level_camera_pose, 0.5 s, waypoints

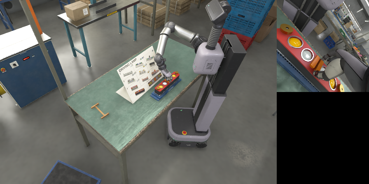R 248 1024 1077, 1 100 -1, 74 -1 -67, 23, tips 14 15 104, 14 64 105, 5 38 53, -8 36 47. Base. Camera 1915, 1 74 68, 100 -1 0
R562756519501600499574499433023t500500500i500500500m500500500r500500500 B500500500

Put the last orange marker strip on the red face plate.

R562756519501600499574499433035t500490500i500509500m500499502r500499502
